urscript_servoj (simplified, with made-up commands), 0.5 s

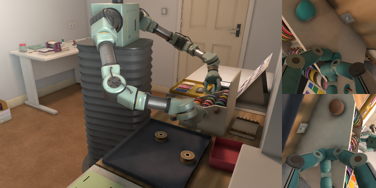R joints 31 46 -39 74 134 -73 -64, 517 -236 93, 21 83 -51, 12 50 86, 2, tips 0 -12 148, 7 -3 143, -7 -3 143. L joints 57 29 -75 71 120 -52 -81, 578 29 102, 14 -76 -64, 46 62 -64, 8, tips 0 -6 133, 17 8 142, -11 1 142. Torso joints 411. Base. Camera 541 -1202 594, -28 88 -39, 95 31 1
right: servoj([0.5391, 0.8027, -0.6869, 1.2849, 2.3445, -1.2713, -1.1187])
right: rq_move(252)
right: set_thumb([0.000, -0.012, 0.148])
right: set_index([0.007, -0.003, 0.143])
right: set_middle([-0.007, -0.003, 0.143])
left: servoj([0.9924, 0.4995, -1.3092, 1.2340, 2.1016, -0.9116, -1.4188])
left: rq_move(241)
left: set_thumb([0.000, -0.006, 0.133])
left: set_index([0.017, 0.008, 0.142])
left: set_middle([-0.011, 0.001, 0.142])
set_torso([0.411])
set_base([0.000, 0.000, 0.0000])

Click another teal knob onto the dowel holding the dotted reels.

right: servoj([0.5351, 0.8030, -0.6808, 1.2802, 2.3542, -1.2768, -1.1269])
right: rq_move(255)
right: set_thumb([0.000, -0.005, 0.145])
right: set_index([0.004, 0.003, 0.145])
right: set_middle([-0.004, 0.003, 0.144])
left: servoj([0.9919, 0.4972, -1.3072, 1.2318, 2.1000, -0.9150, -1.4191])
left: rq_move(203)
left: set_thumb([0.000, 0.028, 0.147])
left: set_index([0.012, -0.016, 0.149])
left: set_middle([-0.014, -0.013, 0.149])
set_base([0.000, 0.000, 0.0014])
